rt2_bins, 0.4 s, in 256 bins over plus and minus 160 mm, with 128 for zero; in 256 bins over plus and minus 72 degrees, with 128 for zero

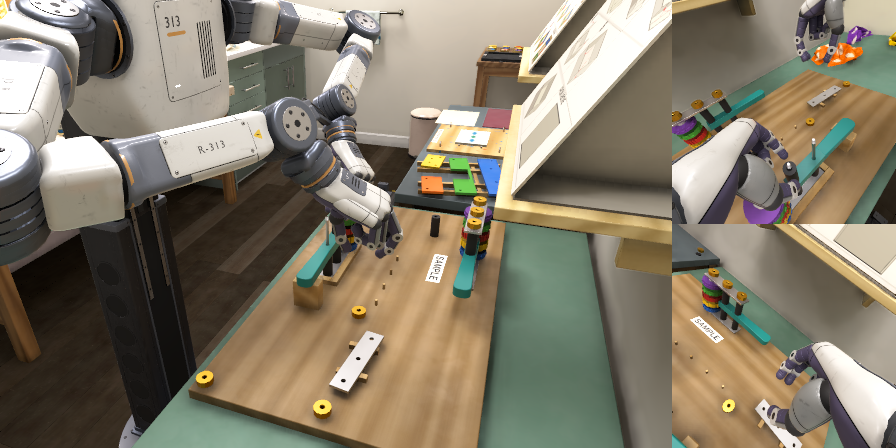R 493 -137 195, -4 16 -99, 97 26 0, 35, tips 15 21 124, 23 72 125, 6 72 126, -10 40 66, -21 39 60. L 375 68 141, -18 -39 -90, -92 39 1, 18, tips 15 -24 124, 15 -70 125, 7 -43 70, -10 -40 62, -22 -39 57. Base. Camera 687 -747 567, -32 83 -46, 93 36 -1

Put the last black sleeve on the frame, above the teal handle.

0 128 128 128 128 128 128 162 128 128 128 128 128 128 128 128 128 128 128 128 128 128 128 131 132 146 128 128 128 208 128 128 128 128 128 128 128 127 129 128 128 130 128 128 129 128 128 128
